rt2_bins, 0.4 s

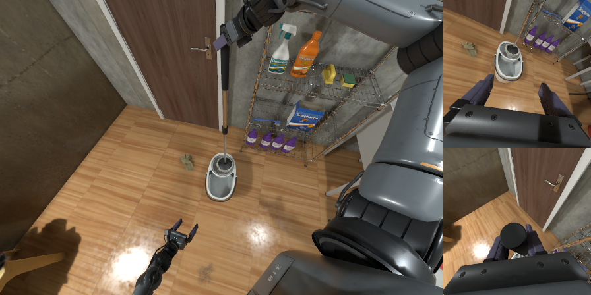R 646 -427 1332, 75 6 -66, 10 -99 2, 36. L 355 78 673, 30 -75 -58, -81 -52 25, 94. Base. Camera 210 -44 1606, 37 -32 -87, -66 -75 0

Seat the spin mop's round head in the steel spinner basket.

0 128 128 113 128 128 128 255 128 128 128 128 128 128 0 128 128 128
